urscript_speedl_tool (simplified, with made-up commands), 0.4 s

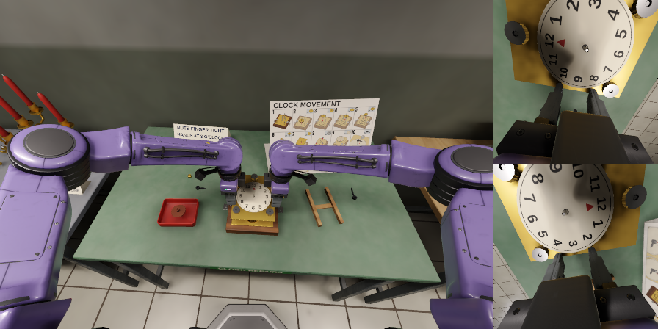R 99 603 359, 0 100 0, 6 0 100, 44. L -51 603 367, 0 100 0, -6 0 -100, 44. Base. Head 0 50. Camera 696, 0 77 64, 100 0 0

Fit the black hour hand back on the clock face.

right: speedl(in_tool([-0.016, 0.003, -0.058, 0.00, 0.00, 0.16]), a=5)
right: rq_move(164)
left: speedl(in_tool([-0.014, -0.007, -0.057, 0.00, 0.00, 0.00]), a=5)
left: rq_move(164)
set_base([0.000, 0.000, 0.000])
set_head([0.00, 0.00])
